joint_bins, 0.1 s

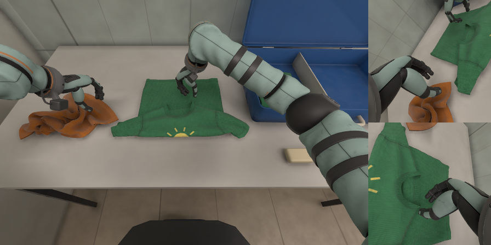R joints 79 26 -47 76 95 -106 35, 580 -21 82, -15 -30 -94, 57 76 -33, 26, tips 13 20 105, 18 59 105, 3 59 105. L joints 69 92 -55 128 88 -64 62, 488 256 142, 0 0 -100, -94 33 0, 32, tips 13 -17 104, 18 -62 105, 3 -62 105. Torso joints 174. Base. Head 0 44. Camera 186 1 496, 55 0 -84, 0 -100 0

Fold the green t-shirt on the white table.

130 125 127 121 132 125 117 83 128 128 128 128 128 128 128 128 128 128 128 128 128 128 128 128 102 128 128 128 128 128 128 128 128 128 128 128 128 128 128 128
